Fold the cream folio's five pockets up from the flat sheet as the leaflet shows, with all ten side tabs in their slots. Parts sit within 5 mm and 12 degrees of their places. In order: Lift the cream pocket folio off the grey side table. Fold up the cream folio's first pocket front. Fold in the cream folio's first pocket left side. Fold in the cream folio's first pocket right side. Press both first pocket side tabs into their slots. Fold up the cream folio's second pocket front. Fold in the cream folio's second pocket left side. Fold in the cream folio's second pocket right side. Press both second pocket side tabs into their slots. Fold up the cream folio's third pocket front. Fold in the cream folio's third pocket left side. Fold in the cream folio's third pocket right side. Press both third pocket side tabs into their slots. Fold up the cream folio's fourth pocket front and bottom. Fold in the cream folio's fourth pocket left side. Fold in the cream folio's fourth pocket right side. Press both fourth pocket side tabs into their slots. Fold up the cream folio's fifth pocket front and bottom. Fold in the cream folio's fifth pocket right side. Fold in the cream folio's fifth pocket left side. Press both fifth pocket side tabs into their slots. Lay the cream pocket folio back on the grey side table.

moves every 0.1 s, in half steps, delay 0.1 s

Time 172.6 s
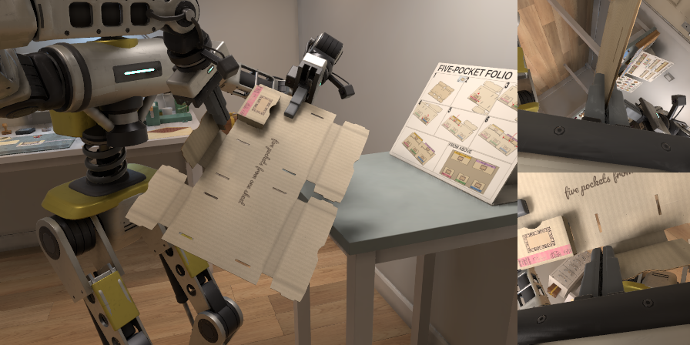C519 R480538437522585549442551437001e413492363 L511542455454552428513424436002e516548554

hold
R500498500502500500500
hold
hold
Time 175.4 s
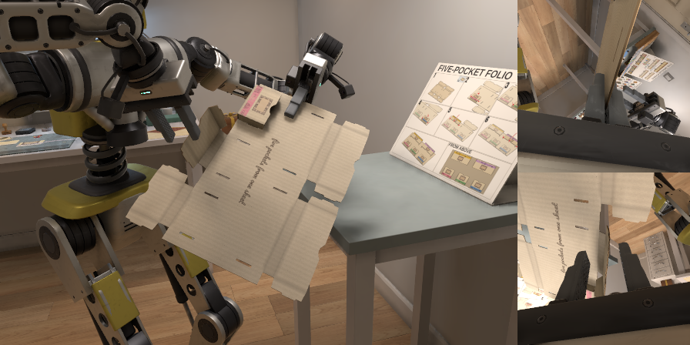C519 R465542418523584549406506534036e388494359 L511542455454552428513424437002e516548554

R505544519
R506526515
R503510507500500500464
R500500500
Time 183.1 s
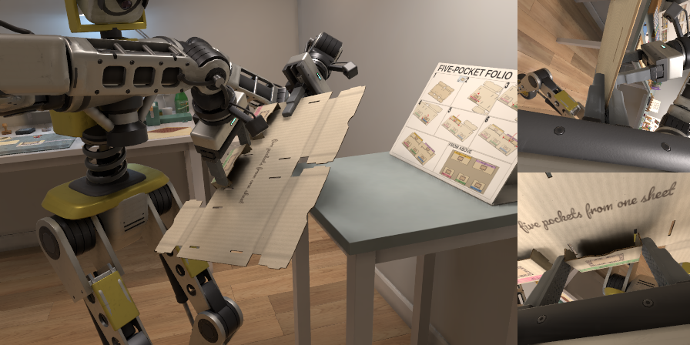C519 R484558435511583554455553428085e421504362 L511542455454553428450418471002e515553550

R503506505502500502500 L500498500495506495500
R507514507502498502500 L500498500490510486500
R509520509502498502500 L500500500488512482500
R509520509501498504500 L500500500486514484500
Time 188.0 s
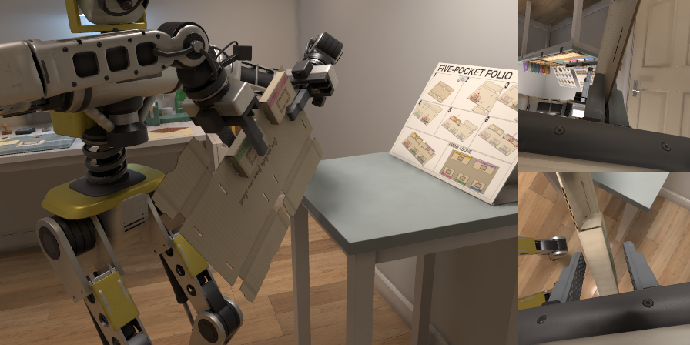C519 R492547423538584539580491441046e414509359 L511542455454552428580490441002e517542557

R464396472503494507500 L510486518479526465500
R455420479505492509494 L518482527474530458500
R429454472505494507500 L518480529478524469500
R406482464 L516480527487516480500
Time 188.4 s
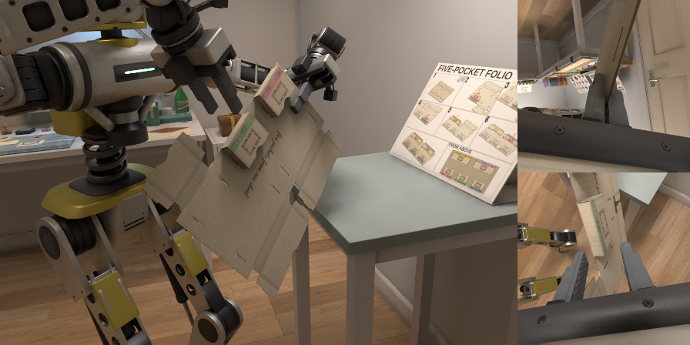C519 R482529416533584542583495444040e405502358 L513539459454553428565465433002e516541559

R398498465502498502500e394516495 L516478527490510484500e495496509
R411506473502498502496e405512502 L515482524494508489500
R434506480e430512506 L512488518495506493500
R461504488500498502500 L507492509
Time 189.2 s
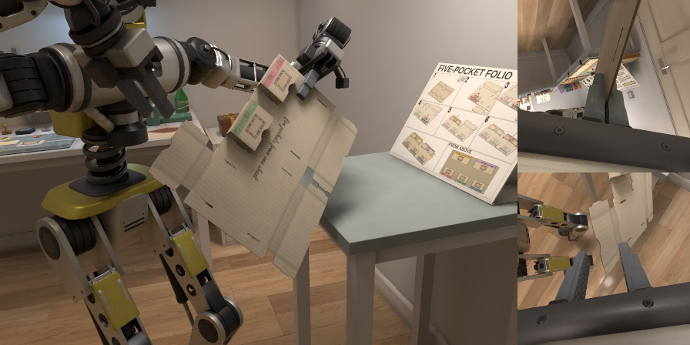C519 R459528409531584544584497446036e380506357 L517534465454553428555453431002e515540561

R518504490498502500500 L500500500508490513500
R550508475497506495500 L500500500521474533500
R571522474497506493500 L500500498530464547500
R572544488497506493500 L500500498528468544500
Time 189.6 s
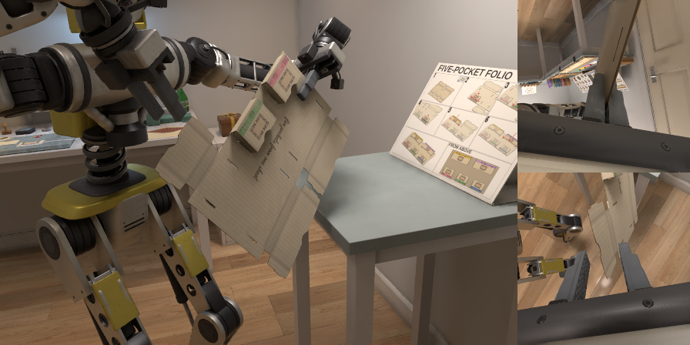C519 R466529406534584542582495444036e383506357 L517534465454553428569470434002e515538562

R560556505497506493500 L500500500518478531500
R538552516
R518536517 L500500502502498502500
hold
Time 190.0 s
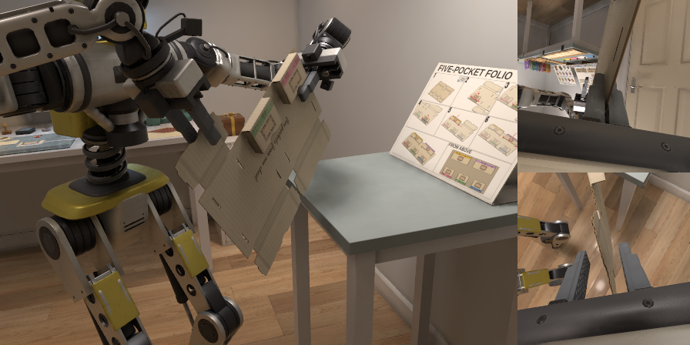C519 R476540407537584540581492442036e391509356 L517534465455553428581490442002e515535564

R502504502500500500464 L500500500500500500500
R500500500
hold
hold
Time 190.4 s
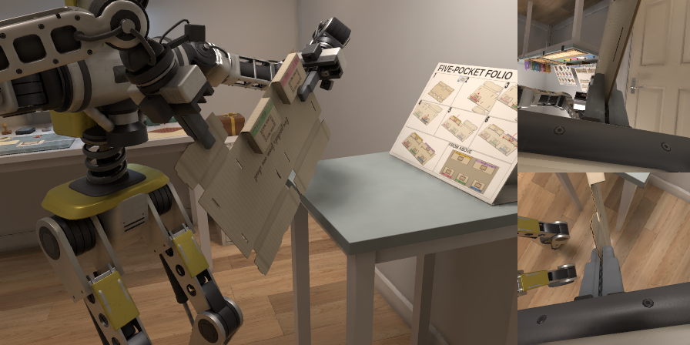C519 R477541407537584540581492442001e392509356 L517534465454553428581491442002e515535564

R491502507500498502500 L500500500492508489500
R475506521503496507500 L500500500479524467500
R463514533505494509500e490496501 L500500500469534451500
R462520537507492509500 L500500498467538447500
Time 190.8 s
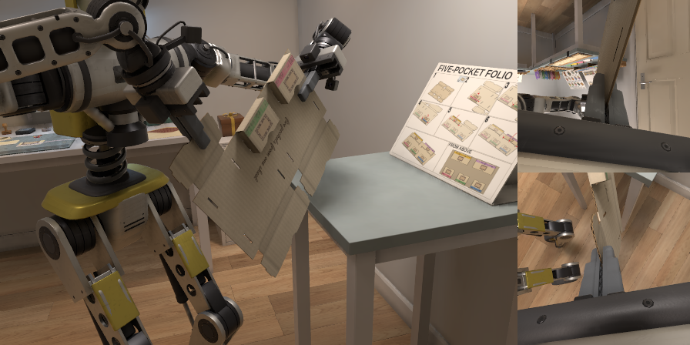C519 R473542410534584542582494443001e391509356 L517534465454553428571473435002e515536563

R468526538506492511500 L500498498465540446500
R474532539504492511500 L500500498465538446500
R480536540504492511500 L500500500465538446500e498528486
R486540540504492511500 L498498500465538446500
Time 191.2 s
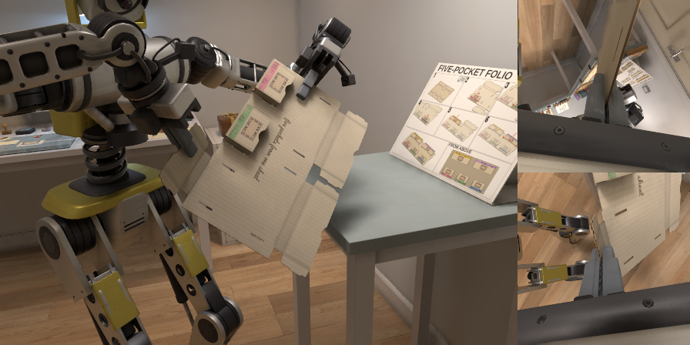C519 R467548418526584547585502448001e391510356 L517534465455553428533435431002e515540561

R495544536504492511500 L500500498465538446500
R499548534504492511500 L500500498465540446500
R506548531504492511500 L500500498465540446500
R514548528504492511500 L500500500465538446500
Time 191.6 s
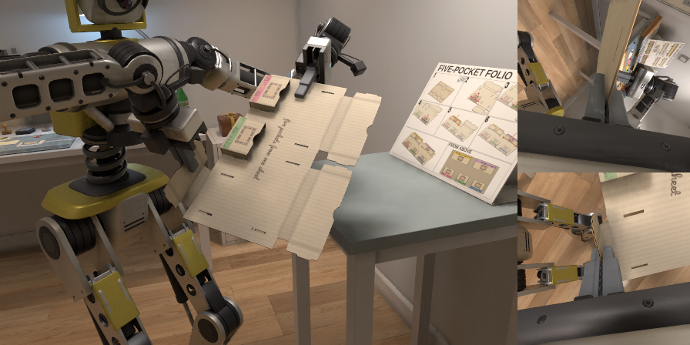C519 R466557426518584552588510453001e397514355 L517534465454553428484416448002e515546557

R521548523504494511500 L500500500465538446500
R526548518504494511500 L500500500465538446500
R532546513504494511500e553518512 L498500498465538446500e500524476
R537544509504494513500 L500500500465538446500
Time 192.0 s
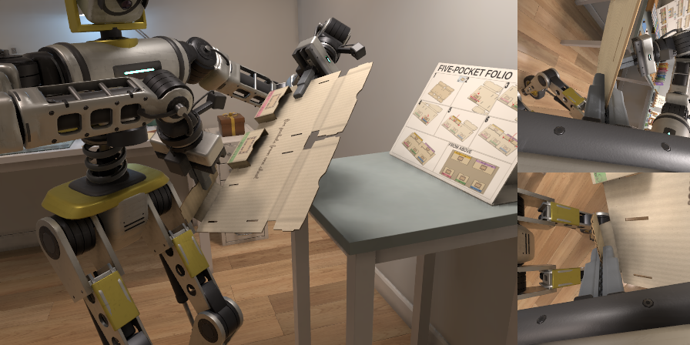C519 R471567431508583556589519459001e407519357 L517534465455553428441422480002e515550554

R532532505503496508500 L500498500474530458500
R514516502501498504500 L500500498487516480500
R502504500 L498500498
hold
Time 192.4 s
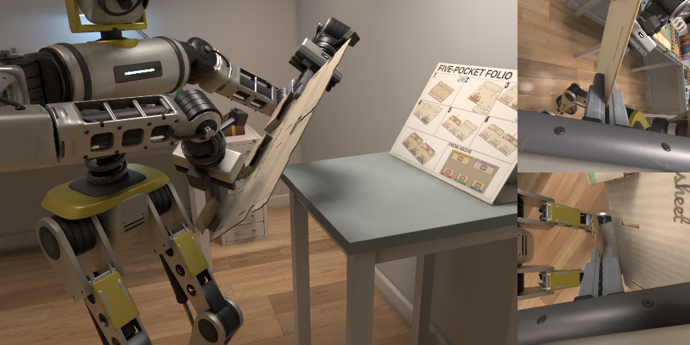C519 R476573432503581558589524462001e415523359 L517534465454553428422437503002e515553550

hold
hold
R482480497497504495500 L500500500515482524500
R465462493493506491500 L500500500529464549500
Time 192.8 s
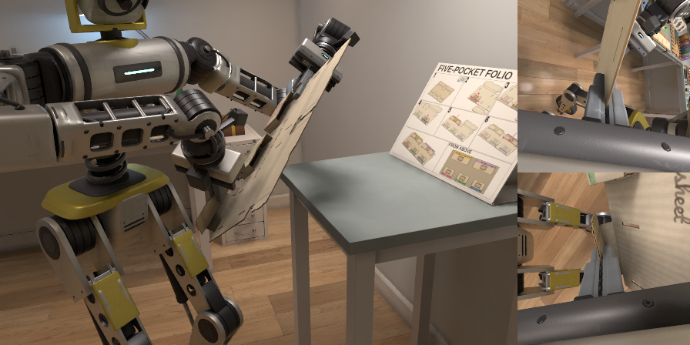C519 R475572432503582558589524462001e415523359 L517534465455553428423436502002e515553550

R459450488494508489500 L498498502536456560500
R466448483496508489500 L498500500538456558500
R475448478495508491500 L500500500538458558500e502480514
R482446473495508491500 L500500500536458558500
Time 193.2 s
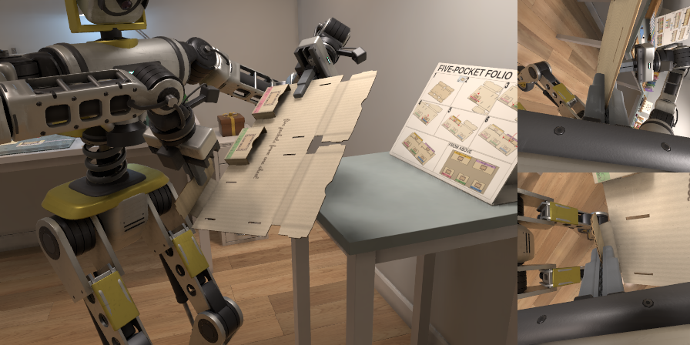C519 R467562429513584553588514455001e404518356 L517534465455553428461416462002e515549555

R490448468494508489500 L500500500536456560500
R497452467496506489500 L500500500534460556500
R499470480499504494500 L500500500523474534500
R501490492500502498535 L500500500508490513500
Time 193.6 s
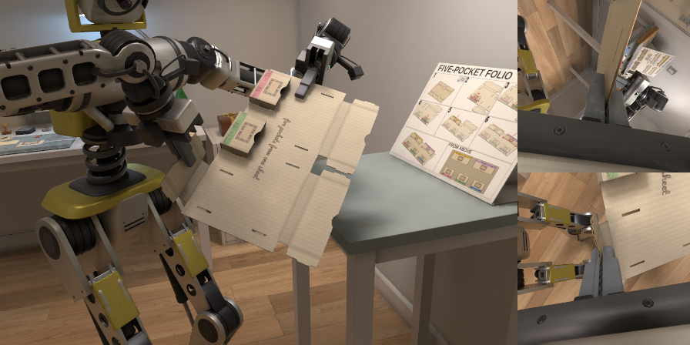C519 R466551422522585549587506451001e395513355 L517534465455553428510423437002e515544558

hold
hold
hold
R498494498
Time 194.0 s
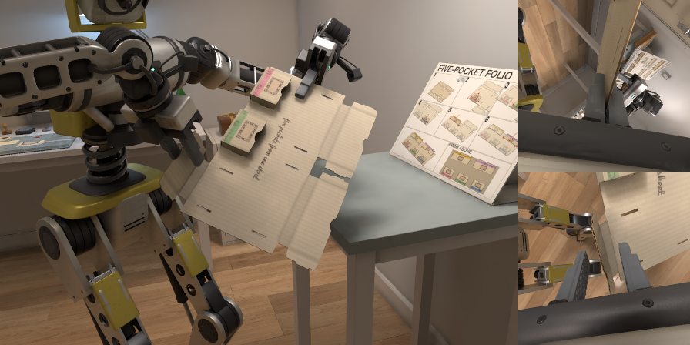C519 R466551422522584549587506450036e394513355 L517534465455553428513424436002e515544559

R491466480e480482501
R486438470
R503432496
R521448533
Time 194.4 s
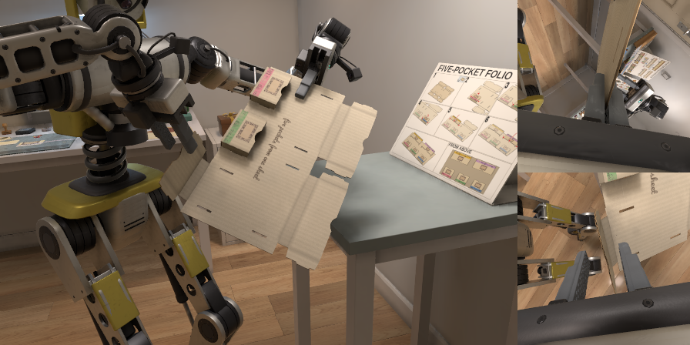C519 R464542418523584549586506450036e390510356 L517534465455553428513424436002e515543559

R531486553 L502500500
R529520551
R519534537
R511530524
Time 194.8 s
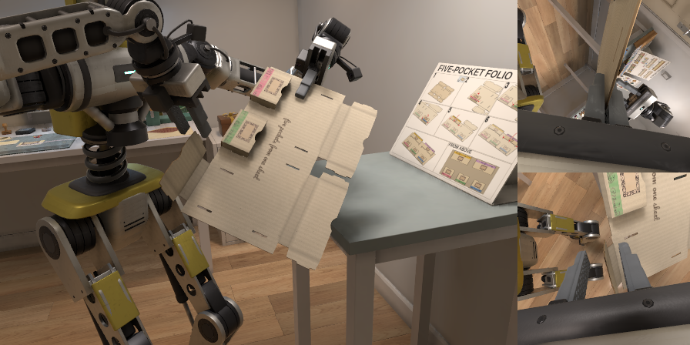C519 R470541428522584549587506450036e401506356 L517534465455553428513424436002e515543559

R504518511
R502506502500500500464
R500500500
hold
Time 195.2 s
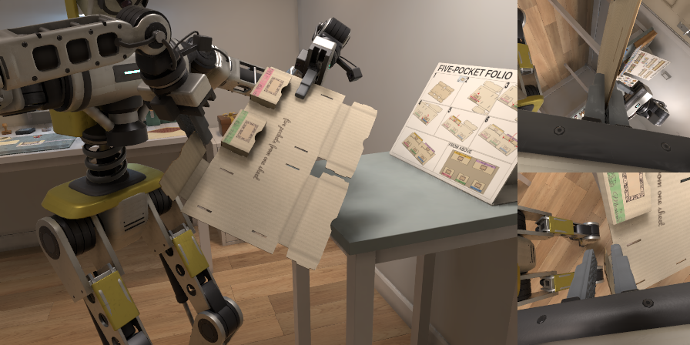C519 R471544430522584549586506450004e404508357 L517534465455553428513424436002e515543559

hold
R500500498502506502500
R505502495509536522500e498486502
R509502491518568541500
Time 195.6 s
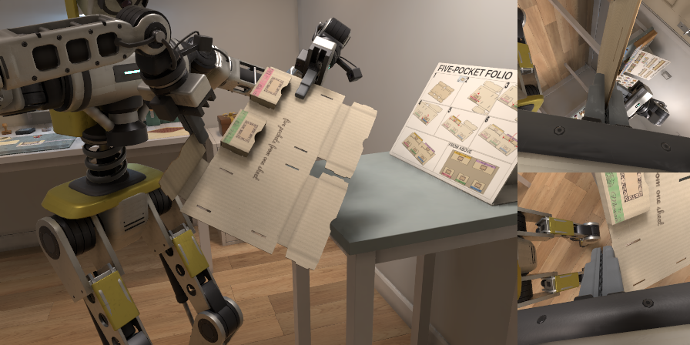C519 R471544430522584549584509446001e404508357 L517534465455553428513424436002e515543559

R510504489523584550500
R508506487523588550500
R506506485523590552500e490482501
R502506484523590552500e490480503
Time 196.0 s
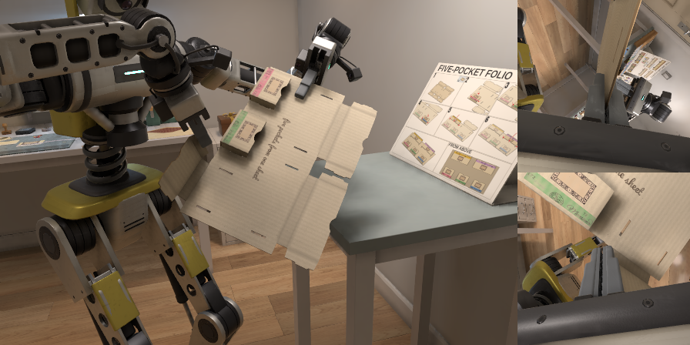C519 R473545427523584549530542414001e403505357 L517534465454553428513424436002e515544559

R498508486523588552500e486486500
R496510487523588552500e486488500
R494508487523588552500e484486500
R492506489521582548500e486486502
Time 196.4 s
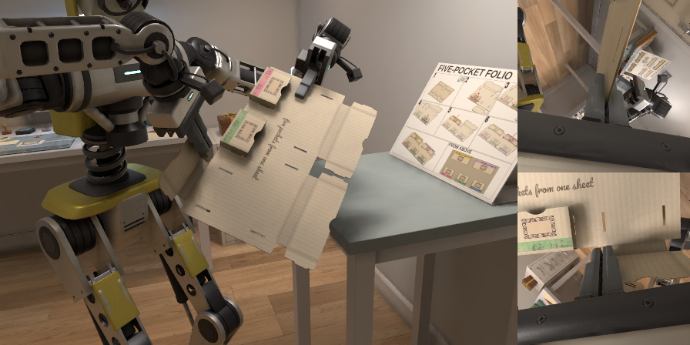C519 R473547424522585549457553427001e401501357 L517534465454553428513424436002e515544559

R493504495514552530500
R498502500506520511500
R500500500
hold
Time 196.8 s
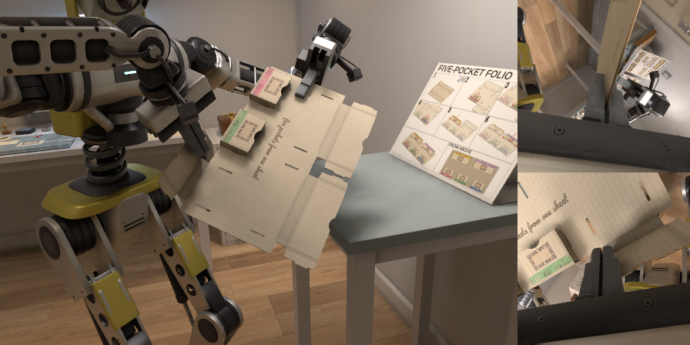C519 R472548423522585549428548450001e399499357 L517534465454552428513424436002e515544559

hold
R503496505492470483500
R507494507485440465500
R506492511482428459500
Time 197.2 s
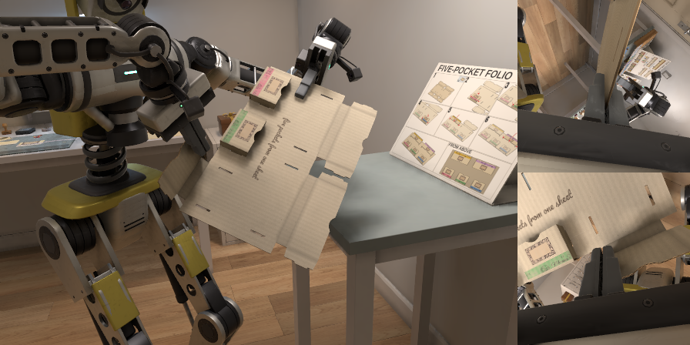C519 R472547424522585548440551438001e399500357 L517534465454552428513424436002e515544559

R504494511483432461529
R503496507490456474500e506502501
L500500500500498498500
hold
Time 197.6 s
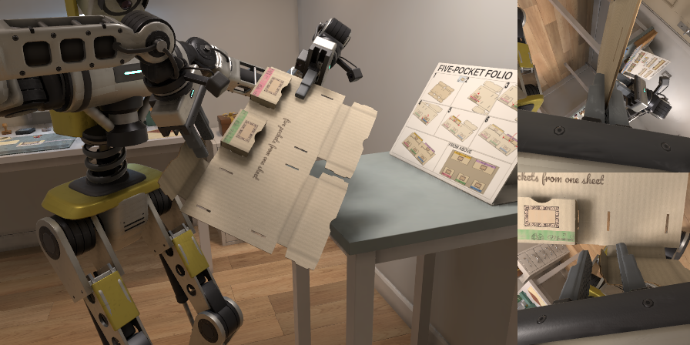C519 R473546425522584549481553417030e402502357 L517534465454553428513424436002e515544559

R498494498
R492468483
R483448465501506504500
R476468460509536522500
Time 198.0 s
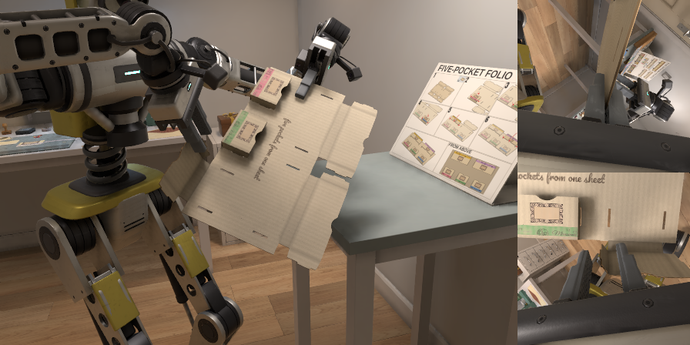C519 R472542423522584549481553417030e400501357 L517534465455553428513424436002e515544559

R469504463518570541503
R467524465523586552500
R467526465523590552500e445504500
R469526465523590552500e449502503
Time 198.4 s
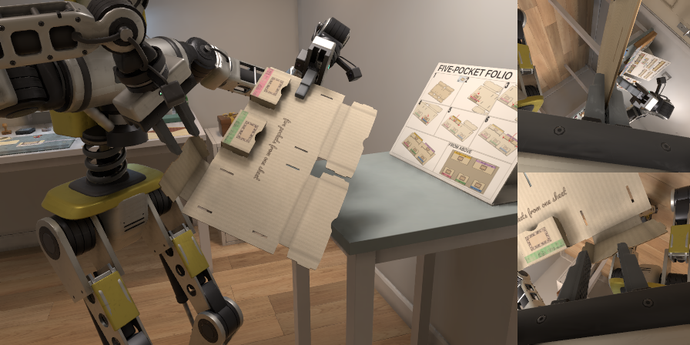C519 R466542415522584549431549447033e390502357 L517534465455553428513424436002e515544559

R469526465523590552500e451504505
R469526463525590552500
R468528467523588552503
R475540480521580548500
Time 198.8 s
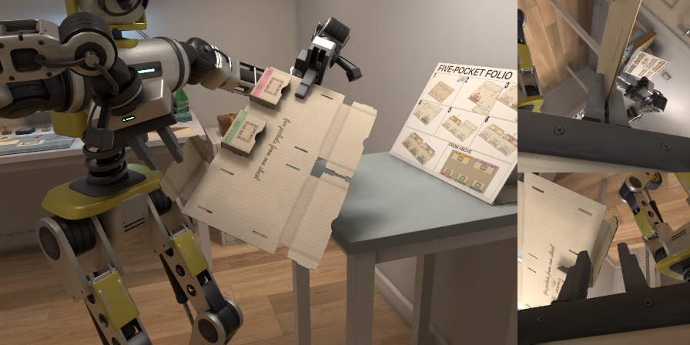C519 R459548407523584549403519512035e379503358 L517534465455553428513424436002e515544559

R485554494517568539500
R497554508509540524500
R505544519503514508500
R506526515
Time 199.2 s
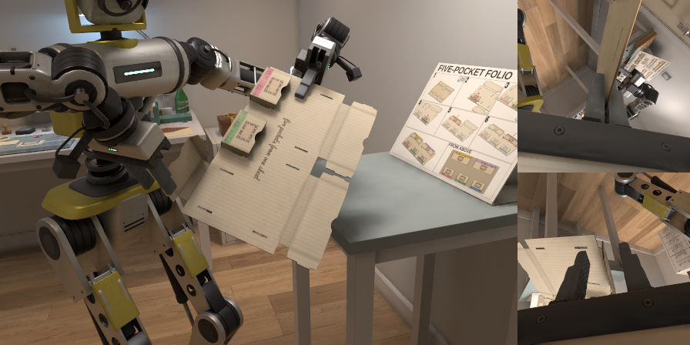C519 R456558407522584549413494550036e375506358 L517534465455553428513424436002e515544559

R503510505500500500464
R500500500
hold
hold
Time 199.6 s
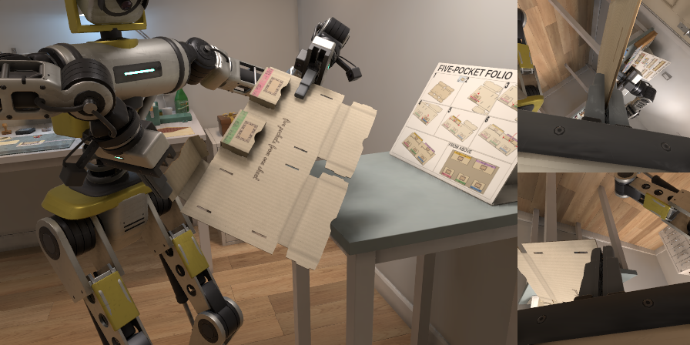C519 R457561408522584549414494550001e377507358 L517534465455553428513424436002e515544559

R502500500499494496500
R507500497491464478500
R513498496481430461500e514496498
R517498496479414452500
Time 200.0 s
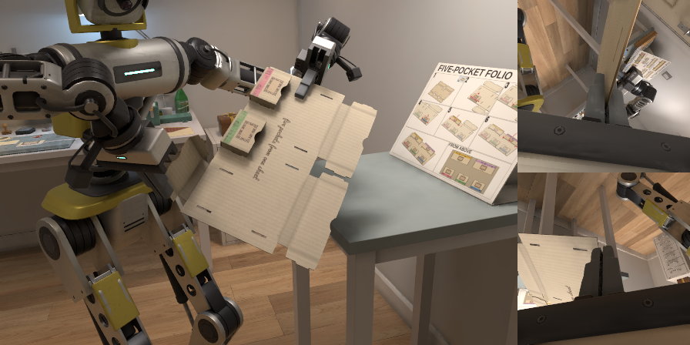C519 R458560408522584549406505534001e377507357 L517534465455553428513424436002e515544559

R516496498477412450500
R516496502477412448500
R516494504477412448500
R513492508477410448500e516498498
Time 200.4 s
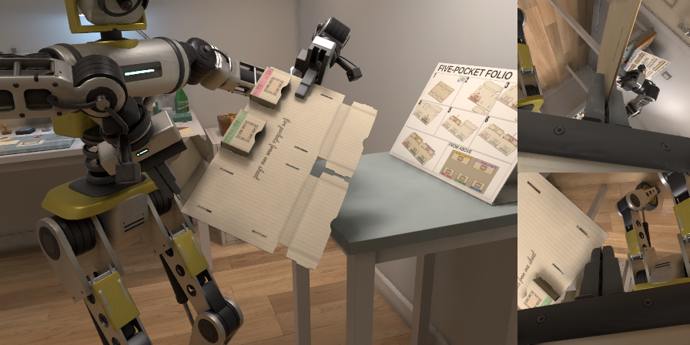C519 R461560408522584549414540469001e381508357 L517534465455553428513424436002e515544559

R511492510477410448500 L500500498
R508490513477412448500
R506492513479418452500
R505494509486448470500
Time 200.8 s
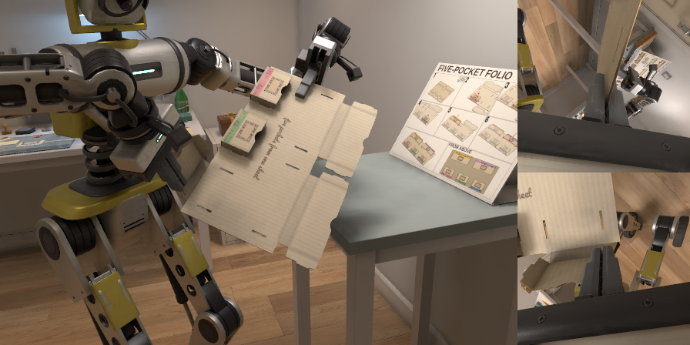C519 R463558410522584549469554421001e384508356 L517534465455553428513424436002e515544559

R502498502495484491500
R499502496506526515500
R497506492515558533500
R495508491518572541500e488492500
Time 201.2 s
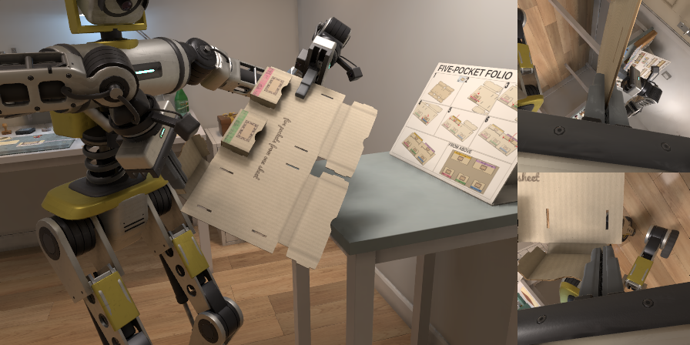C519 R463558410522585549472553420001e385509356 L517534465455553428513424436002e515544559

R495508491519570539529e492488503
R497504495510544526500e496492501
R498502498504516511500
hold
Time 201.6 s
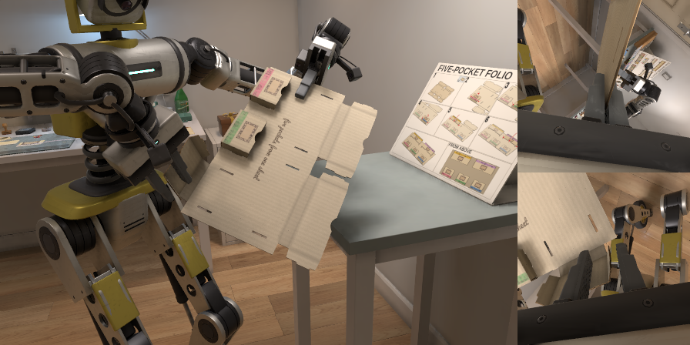C519 R463559408522585549433549445030e383508356 L517534465455553428513424436002e515544559

R496496497500500500500
R490470482
R490440468498500498532 L500500500501498504500
R511430469494492489500 L500500500514482526500
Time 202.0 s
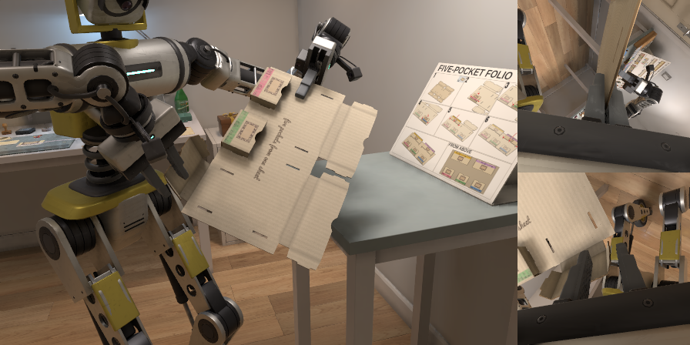C519 R461555406522584549432549445032e381507357 L517534465455553428513424436002e515544559

R537436479489484480540 L500500500529466549500
R559442482485482476533 L502500500536458558500
R565448481485482476520 L500500500536458558500
R555460486489486480500e536478501 L500500500528466546500
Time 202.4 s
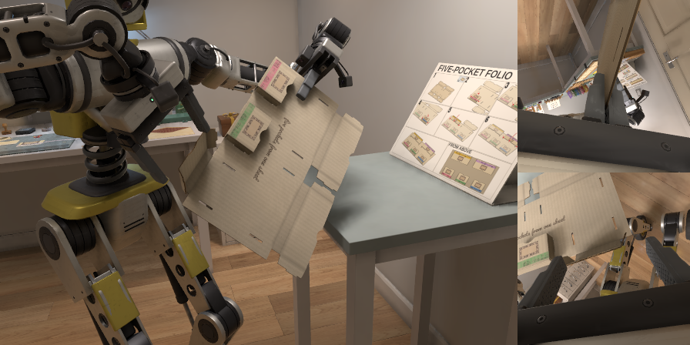C519 R470541401529585544446553434107e384504357 L517534464455553428551450430002e515540561

R538474489492492487500 L500498500518478531500
R519488495495496493500 L500498500510488516500
L500500500503496505500
hold
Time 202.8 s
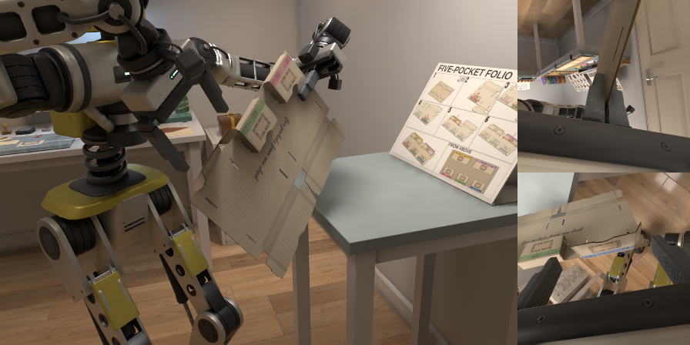C519 R477536399533585542455553429108e389500357 L517534464455553428569470434002e515537563

R500500500
R502504500
R509520507
R516536516
R514534516
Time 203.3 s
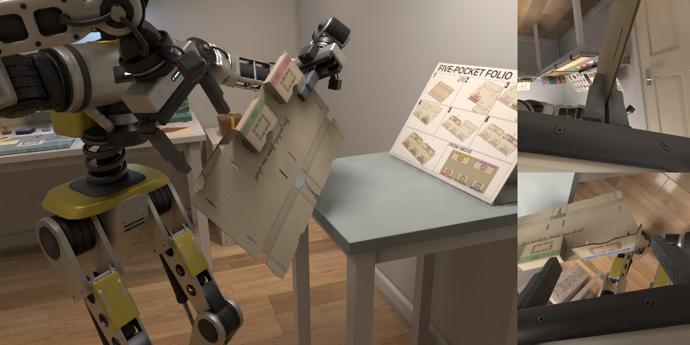C519 R477538399534585542454553429108e390501357 L517534465455553428569470434002e515537563

R508524511500500498497
R503512507
hold
R500500500500500500497
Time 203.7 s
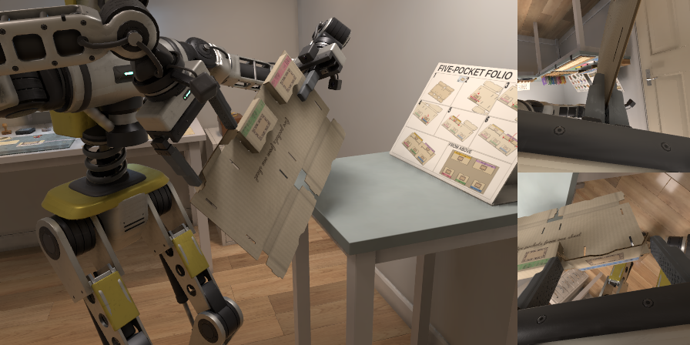C519 R480543402534584542455554429105e392502357 L517534464455553428569470434002e515537563

hold
R500500500500500500497
hold
R500500500500500500497
